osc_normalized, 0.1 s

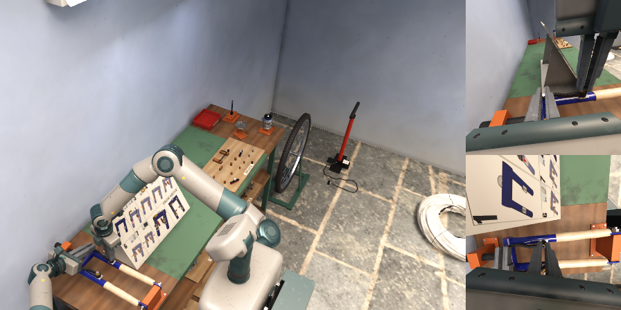R 631 -26 132, 0 0 -100, -97 22 0, 8. L 734 -22 130, 0 -91 -42, -100 0 0, 9. Base. Camera -189 647 1568, 31 -69 -66, -89 -46 6

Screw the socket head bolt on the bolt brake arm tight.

[0.000, 0.000, 0.000, 0.000, 0.000, 0.000, 1.00, 0.000, 0.000, 0.000, 0.000, 0.000, 0.000, 1.00, 0.000, 0.000, 0.000]
